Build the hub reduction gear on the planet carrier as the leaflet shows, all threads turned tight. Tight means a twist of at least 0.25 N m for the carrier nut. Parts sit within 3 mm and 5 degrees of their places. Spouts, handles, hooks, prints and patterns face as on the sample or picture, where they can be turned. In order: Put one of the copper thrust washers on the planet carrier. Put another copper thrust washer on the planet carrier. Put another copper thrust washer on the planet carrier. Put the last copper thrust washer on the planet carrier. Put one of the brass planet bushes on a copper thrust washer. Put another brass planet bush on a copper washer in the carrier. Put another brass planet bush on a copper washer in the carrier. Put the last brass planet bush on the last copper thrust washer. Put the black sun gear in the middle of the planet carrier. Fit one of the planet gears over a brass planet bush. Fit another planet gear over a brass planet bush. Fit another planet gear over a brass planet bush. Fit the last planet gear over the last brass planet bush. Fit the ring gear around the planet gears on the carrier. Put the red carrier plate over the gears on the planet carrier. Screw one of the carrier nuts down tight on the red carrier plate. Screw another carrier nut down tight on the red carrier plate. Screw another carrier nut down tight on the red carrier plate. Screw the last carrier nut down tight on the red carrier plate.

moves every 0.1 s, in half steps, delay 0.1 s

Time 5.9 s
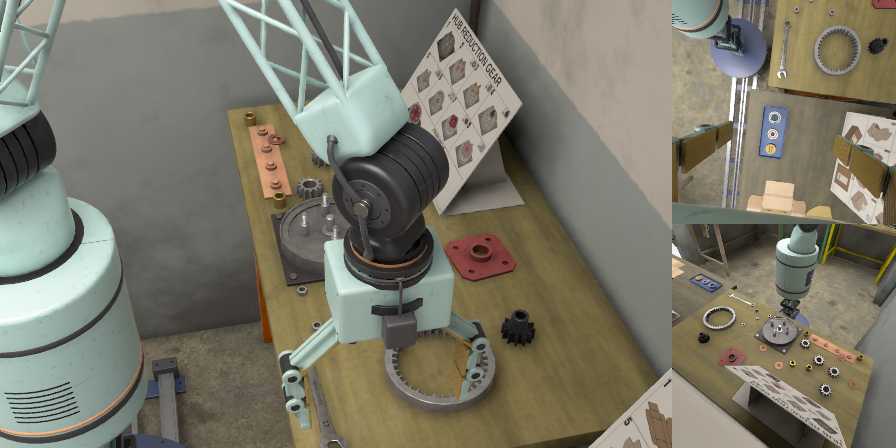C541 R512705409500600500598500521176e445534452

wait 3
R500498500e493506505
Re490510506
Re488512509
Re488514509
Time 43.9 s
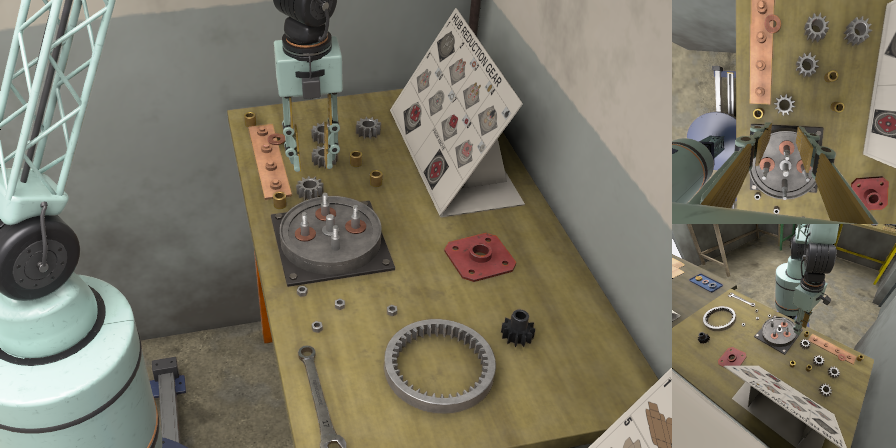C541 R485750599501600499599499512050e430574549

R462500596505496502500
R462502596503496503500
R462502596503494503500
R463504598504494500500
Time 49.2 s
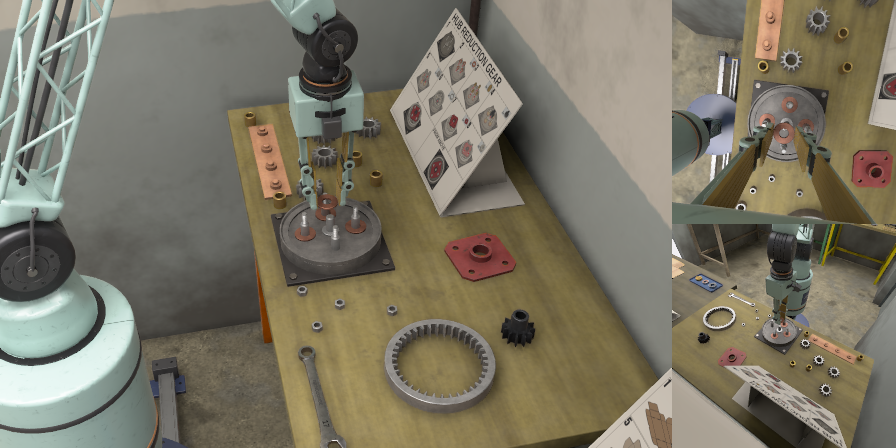C541 R494750564499600503598500521041e434570529

R511528468
R504520488
R501508497495500498500
hold
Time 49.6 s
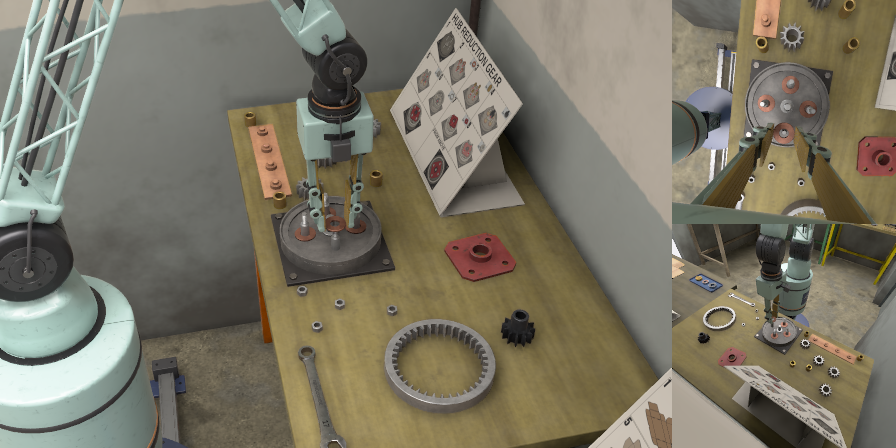C541 R497755555499600501598501521041e438572527

hold
hold
R500504500
R500508500
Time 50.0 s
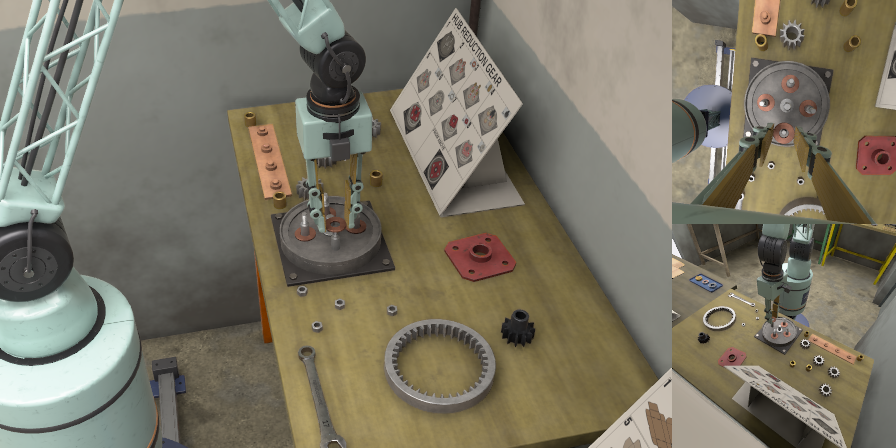C541 R497755556500600500598500521041e438572528

R500510500
R500510500
R500512500
R500512500
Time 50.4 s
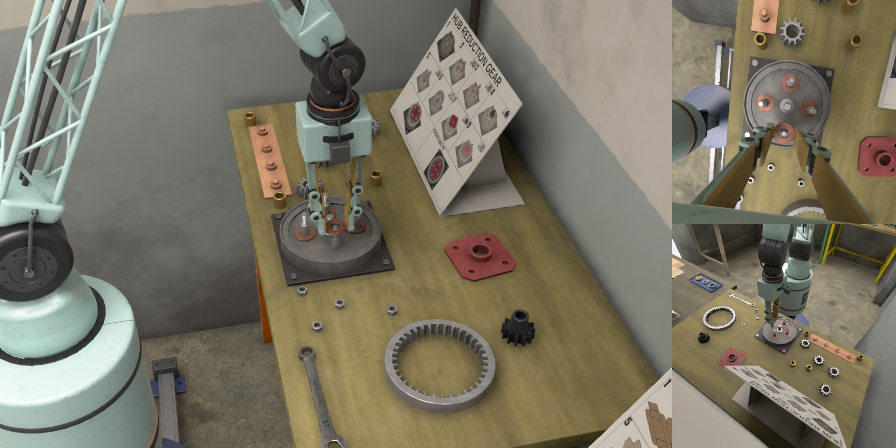C541 R497757556500600500598500521041e440573529

R500510500
R500510500
R500510500
R500510500
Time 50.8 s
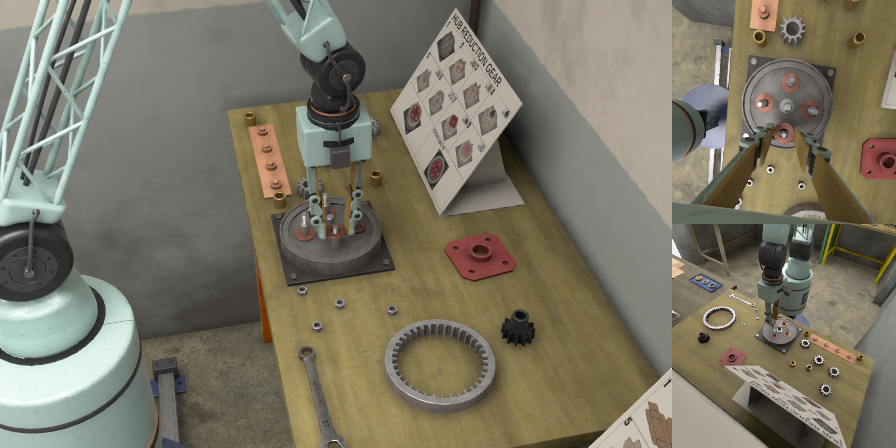C541 R497759556500600500598500521041e442574530

R500510500
R500510500
R499510498
R499510498
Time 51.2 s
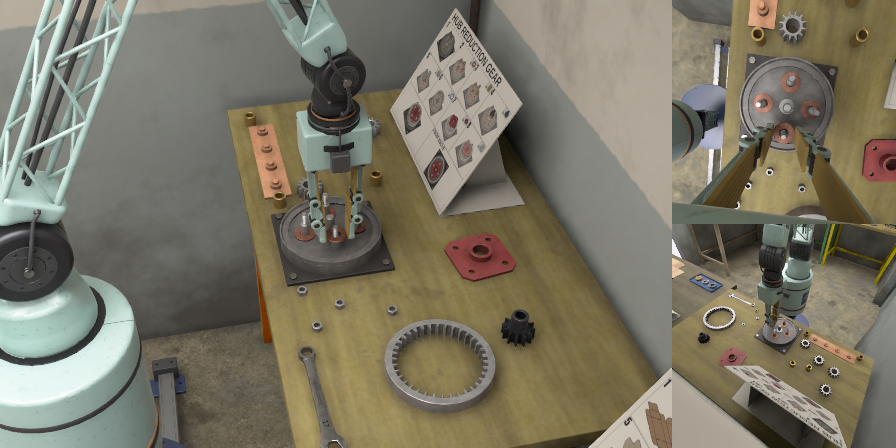C541 R497762556500600500598500521041e444575531

R500512500
R500512500
R500510500
R500510500
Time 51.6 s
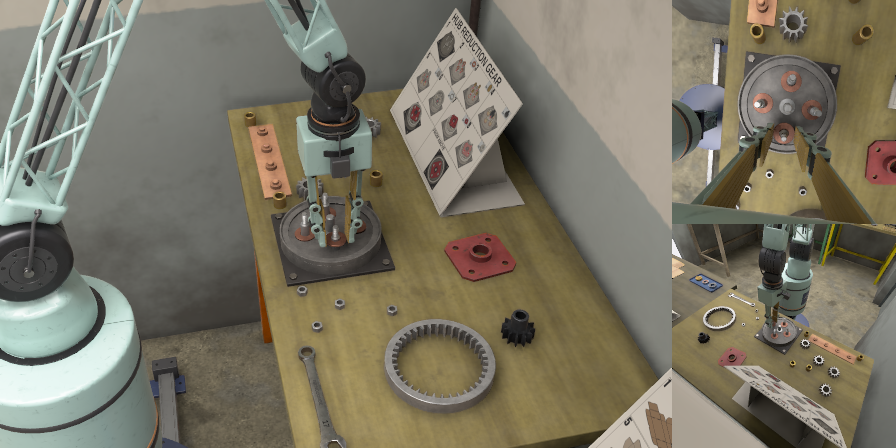C541 R497764555500600500598500521041e446576531

R500510500
R500510500
R500510500
R501510502
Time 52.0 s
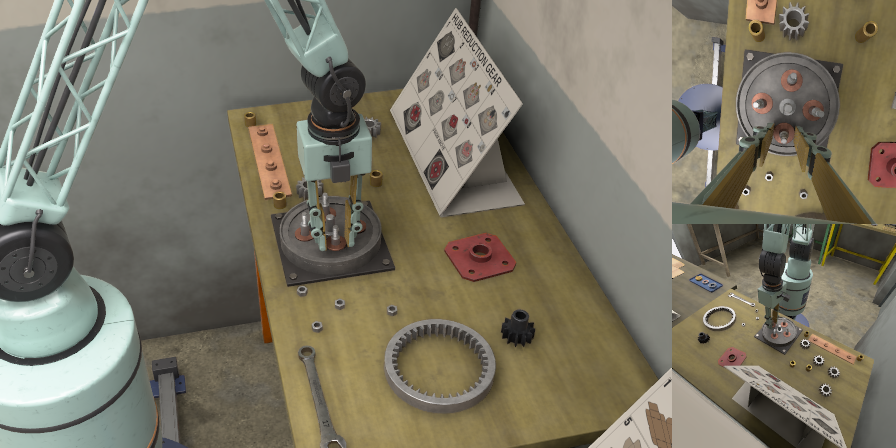C541 R497767555500600500598500521041e448577532

R500510500
R500510500
hold
hold
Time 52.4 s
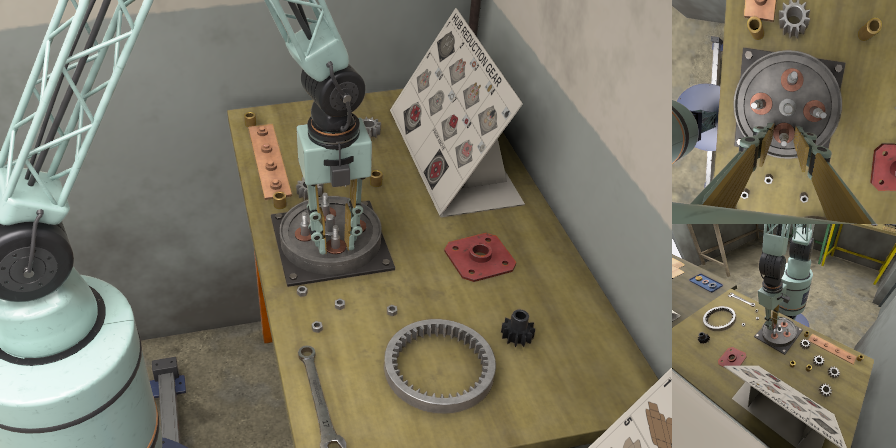C541 R497769556500600500598500521041e450579533

R500502500500500500509
hold
hold
hold
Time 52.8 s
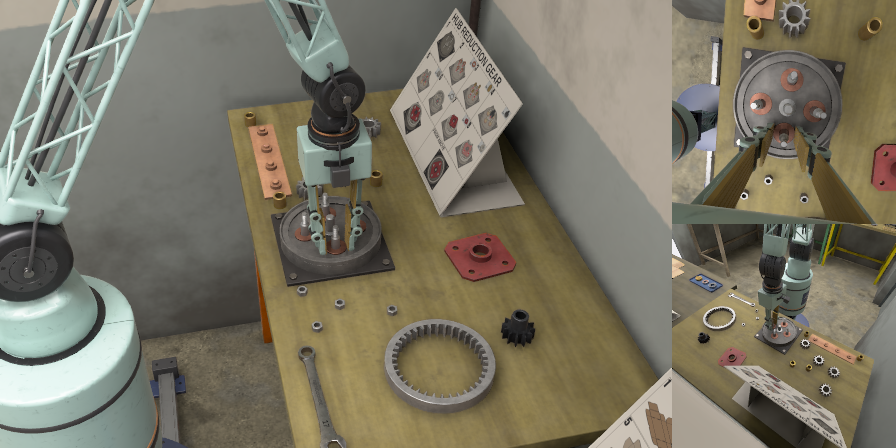C541 R497769556500600500598500521042e450579533

hold
hold
R500478500
R500452500
R495424504
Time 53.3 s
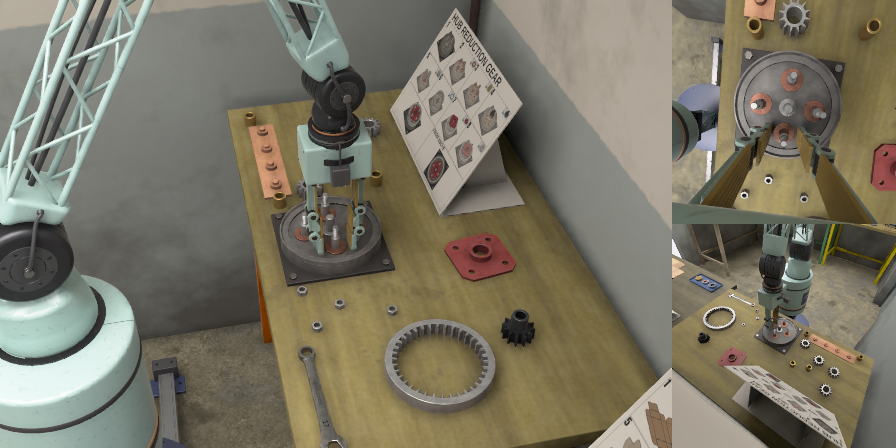C541 R497768556500600500598500521050e448578533

R491416514
R469436542500506500500
R451470572500510500500
R439492588499516503500
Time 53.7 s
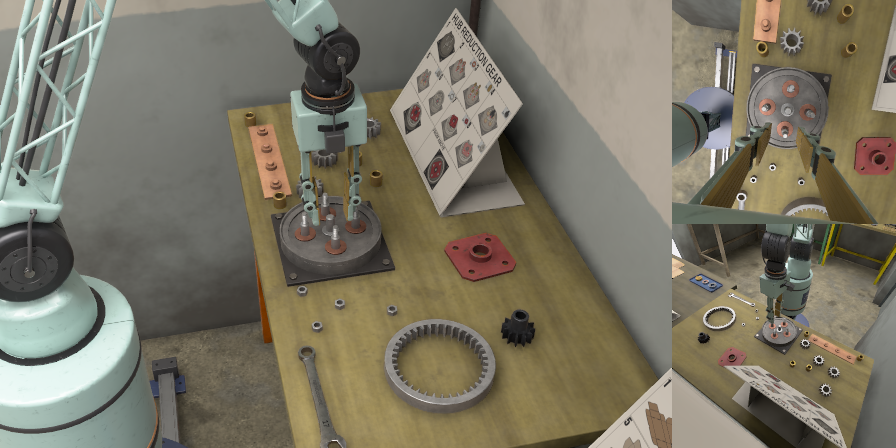C541 R494751560501600500598499519050e434570529

R437496588501524502500
R440500589503530503500
R437504588503532503500
R439514588503530503500
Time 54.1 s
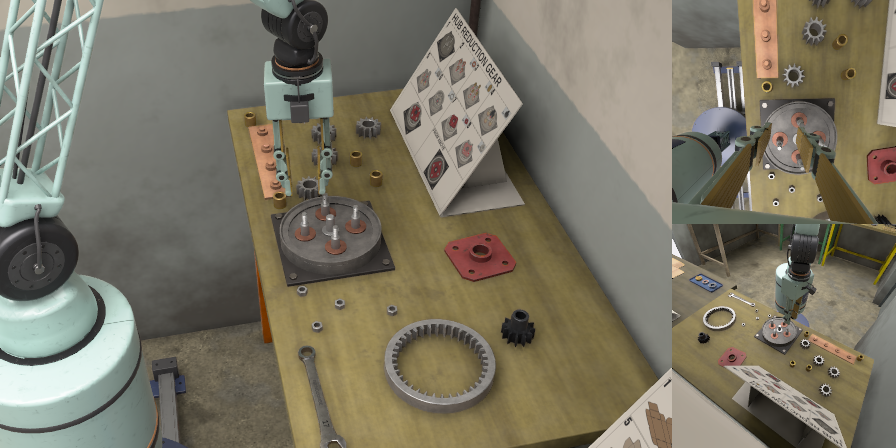C541 R481750579501600499600499501050e426569538

R442526582503528503500
R458550559505522502500
R475570535506514504500
R489564515506508504500
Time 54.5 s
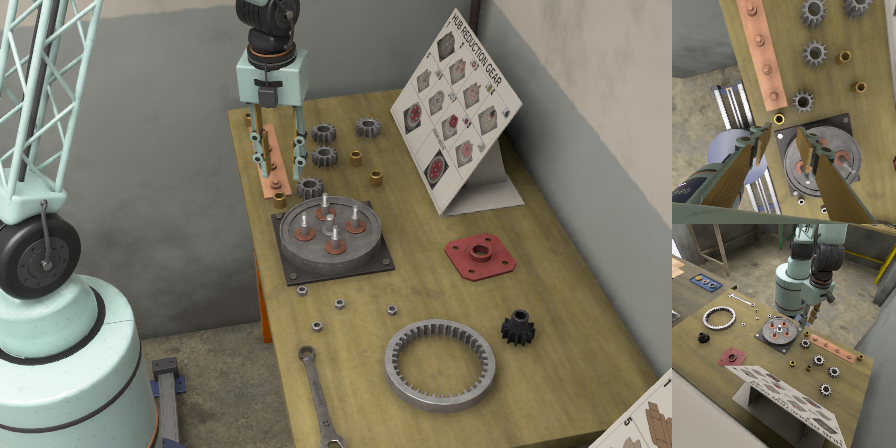C541 R469756595502600498598498481050e424573550

R496544506
R496520500
R500508500
hold
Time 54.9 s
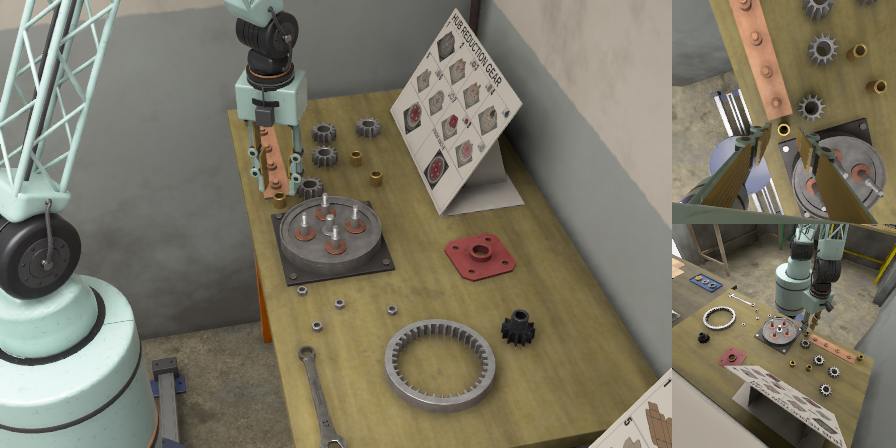C541 R468766598500600500597500477050e430577557

R500500500500500500500
hold
hold
R500516500500500500486
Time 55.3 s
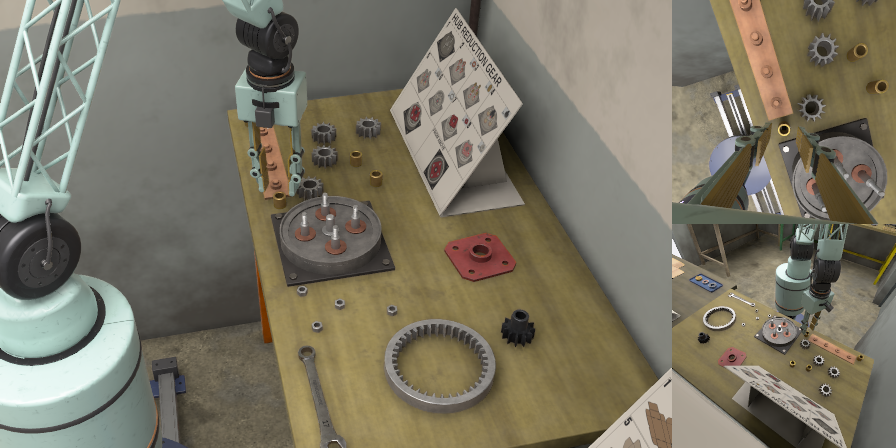C541 R468766597500600500597500477050e430577557

R498528501
R501532502
R500526500
R500520500
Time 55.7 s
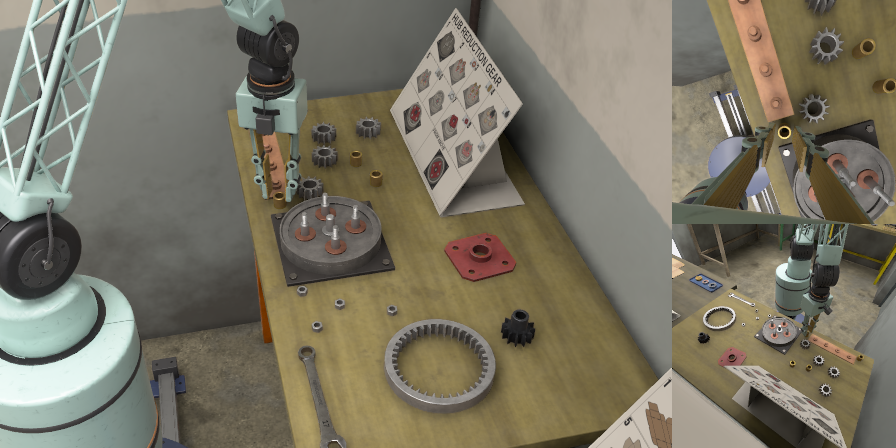C541 R467771598500600500597500477036e433580560

R500514500
R500506500
hold
hold
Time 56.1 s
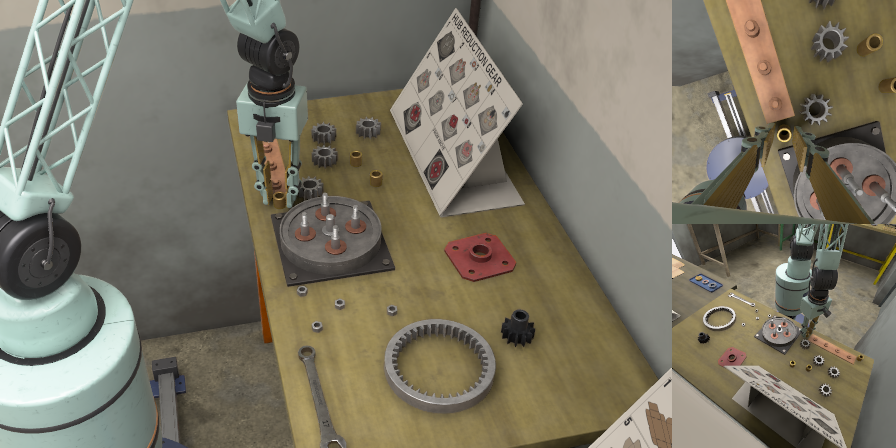C541 R468775598500600500597500477036e435582563

hold
R500500500500500500487
hold
hold
hold
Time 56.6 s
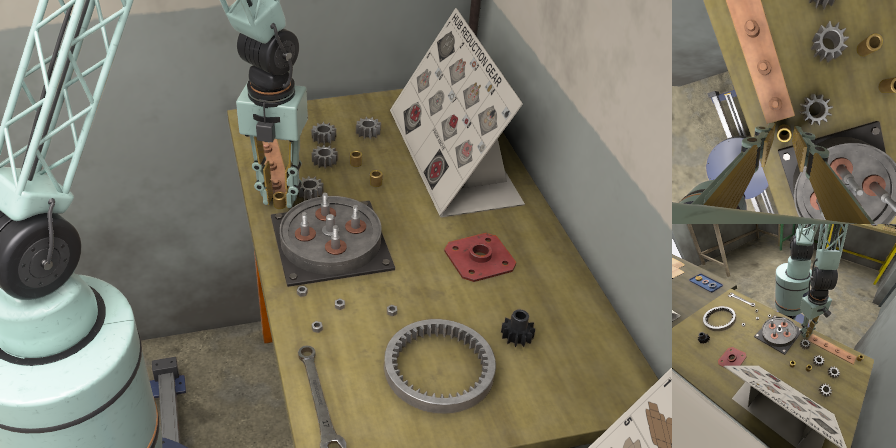C541 R467775598500600500597500477031e435582563

hold
hold
R500500500500500500497
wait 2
R500490500
R500476500
R500454500
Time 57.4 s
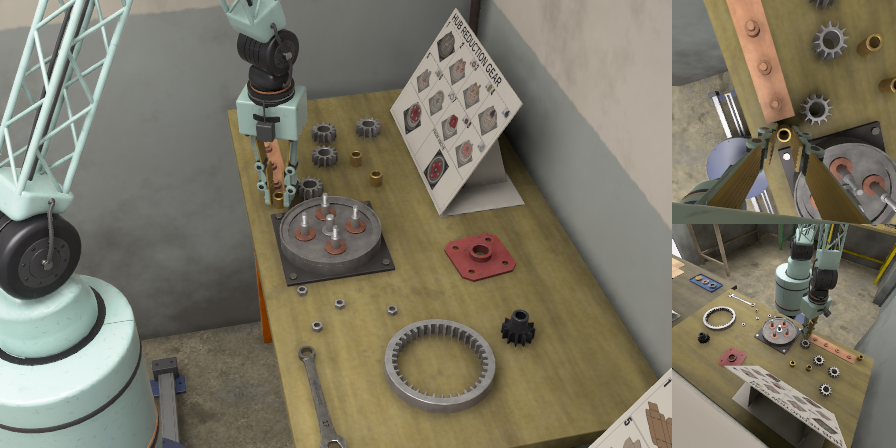C541 R467774598500600500597500477026e434582562

R502436499
R506418498
R512412491
R531426475
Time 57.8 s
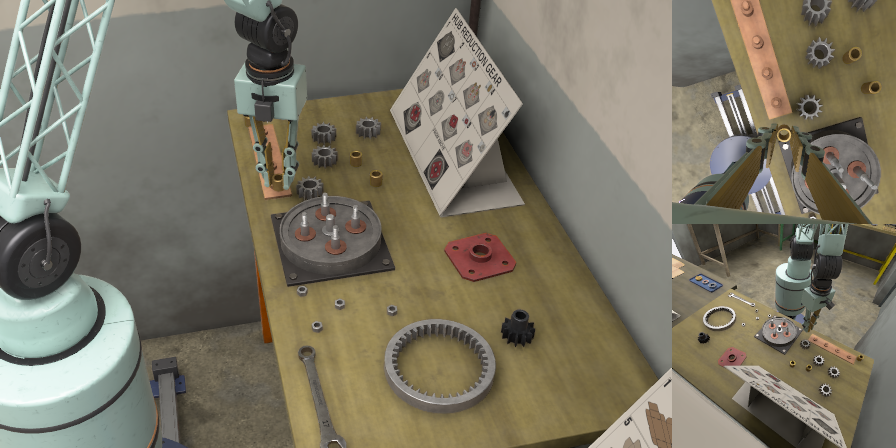C541 R468760597501600500597500477026e426574553

R553448460
R571474451
R576492447
R572506447
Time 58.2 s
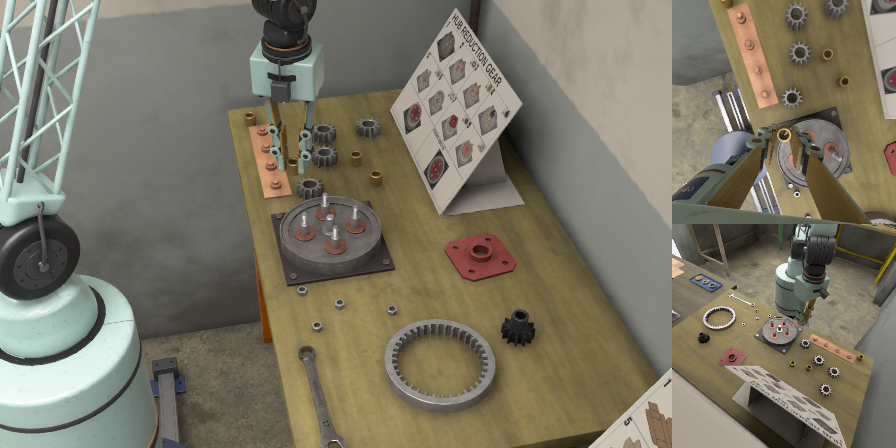C541 R478748590500600501597500477026e424570541

R560512456
R539522472
R518526487
R507518495
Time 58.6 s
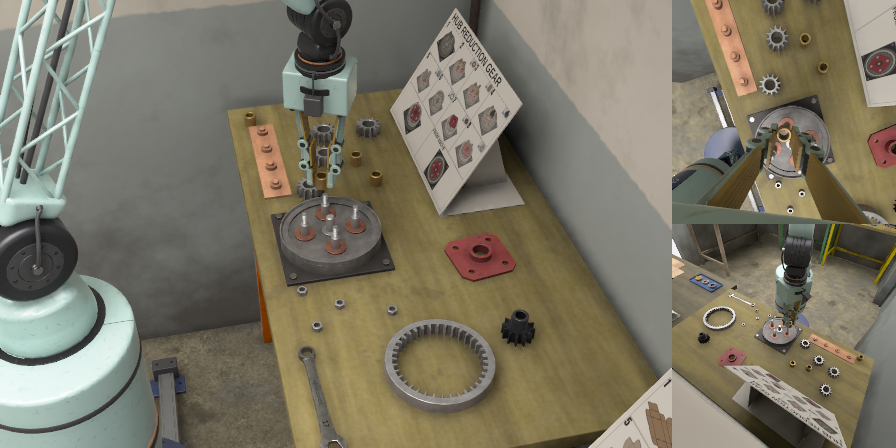C541 R491750581499600501597502477026e433572538

R501506497
hold
hold
R500502500
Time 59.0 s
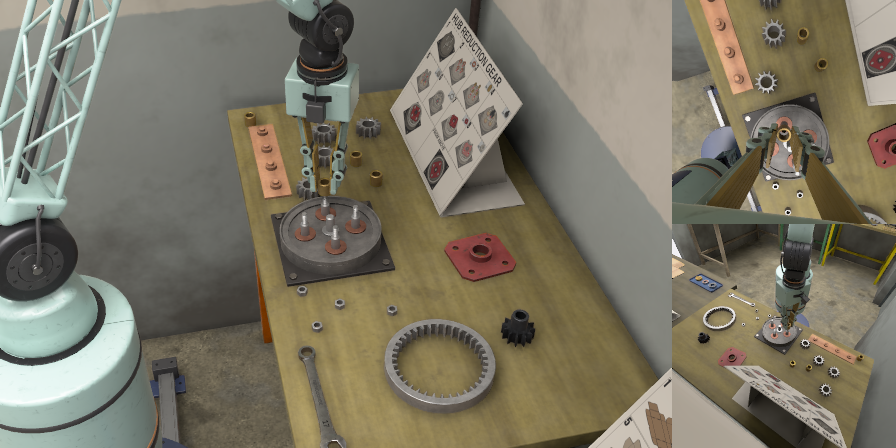C541 R492752580500600500597500477026e434573540

R500506500
R500508500
R500510500
R500510500
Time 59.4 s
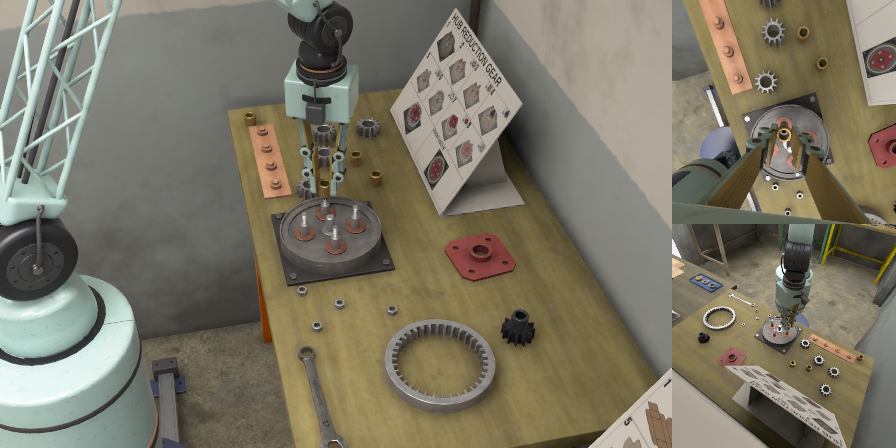C541 R492753580500600500597500477026e435573540

R500510500
R500510500
R500510500
R500510500
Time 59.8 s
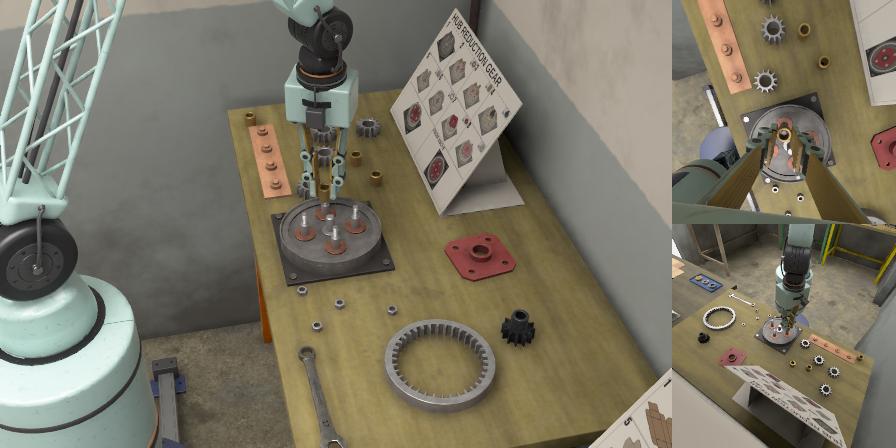C541 R492756580500600500597500477026e437574541

R500510500
R500510500
R500510500
R500510500
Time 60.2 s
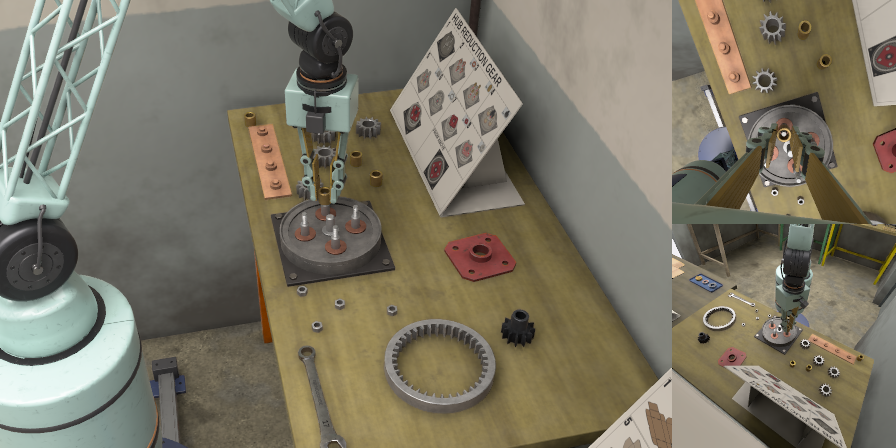C541 R492758580500600500597500477026e438576542

R500512500
R500510500
R500510500
R500510500
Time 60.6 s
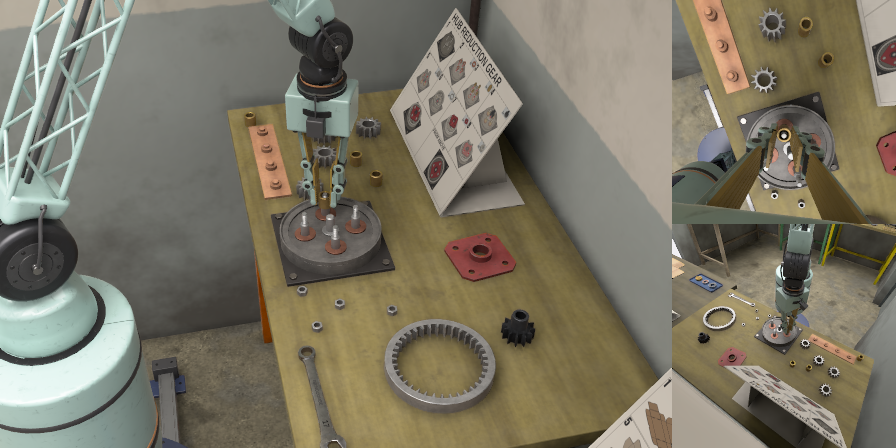C541 R492761580500600500597500477026e440577544

R500510500
R500510500
R500512500
R500512500
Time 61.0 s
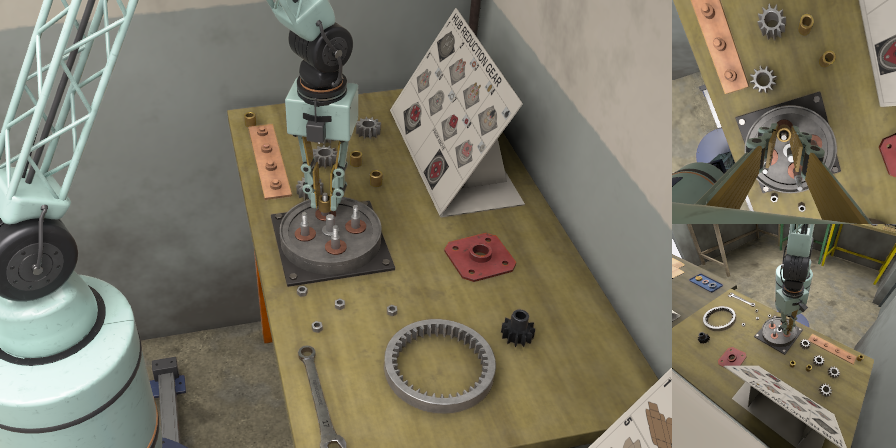C541 R492763580500600500597500477026e441578545

R500510500
R500508500
hold
R500502500
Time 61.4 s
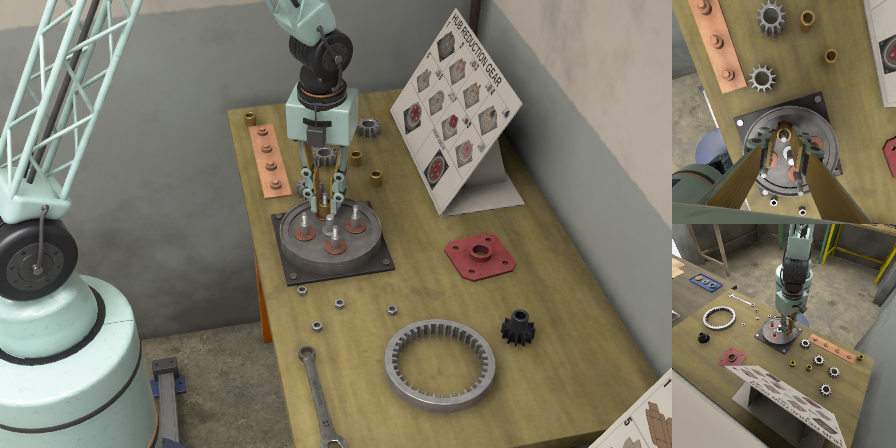C541 R492766580500600500597500477026e443579546

hold
hold
R500500500
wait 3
R500500500500500500511
hold
hold
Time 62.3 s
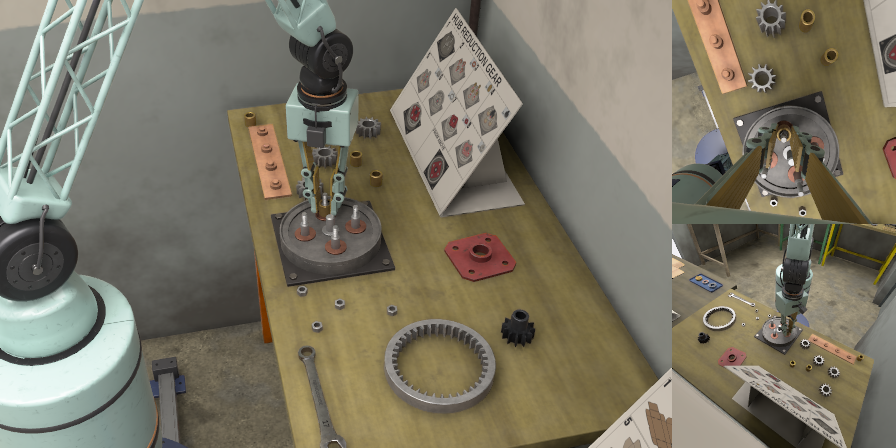C541 R492766580500600500597500477026e443579546

hold
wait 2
R500478500
R501454502
R509432514
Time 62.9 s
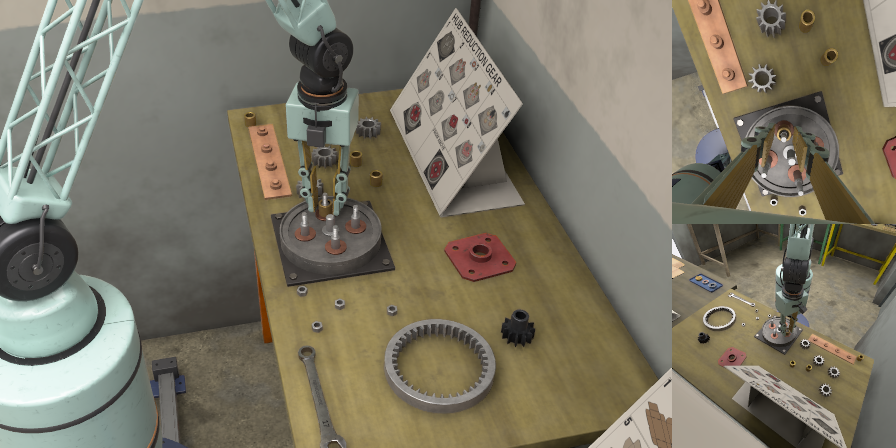C541 R492764580500600500597500477037e442578545

R523430532
R540454555
R559484576
R567502586
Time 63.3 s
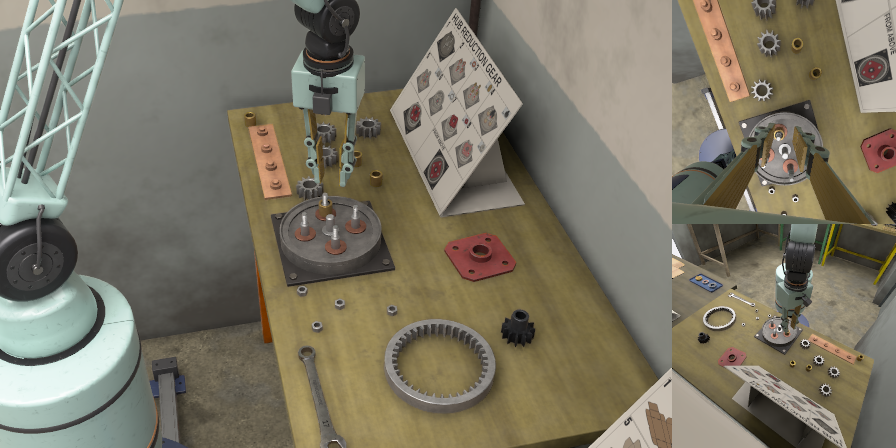C541 R497750587501600500597499477037e436575543

R565506584
R565518584
R562534579
R548552563
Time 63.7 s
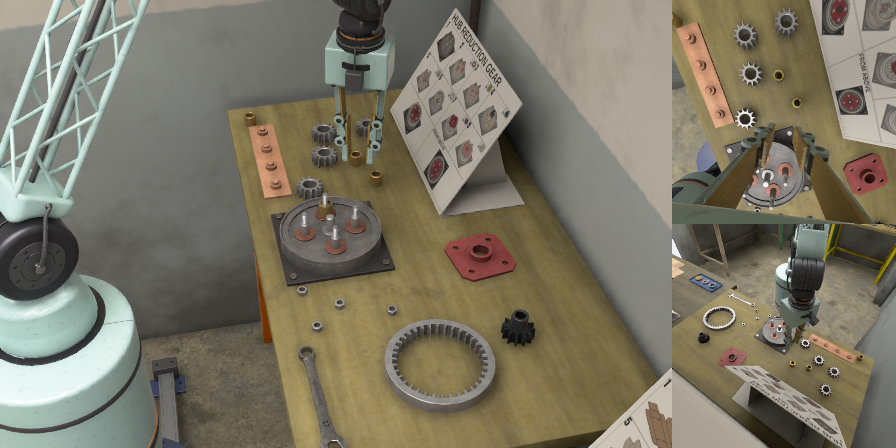C541 R511752605499600499597501477037e446584554

R532564544
R518560523
R508544510
R503522501
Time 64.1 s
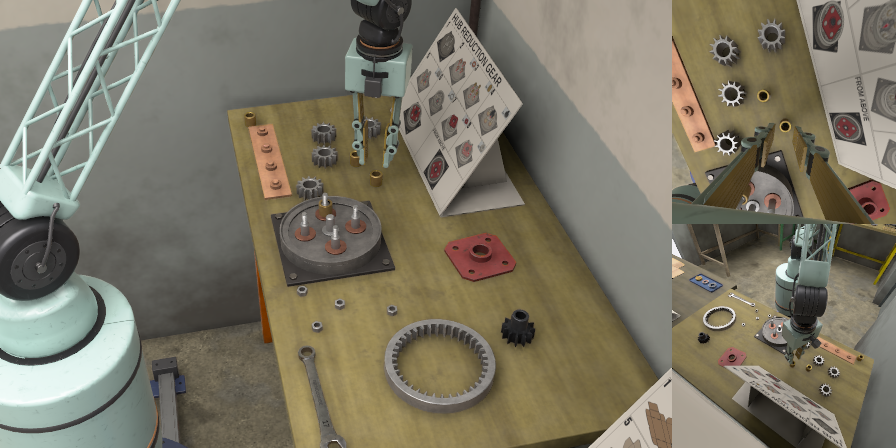C541 R518764615499600498597501477037e456594564

hold
hold
R500502500
hold
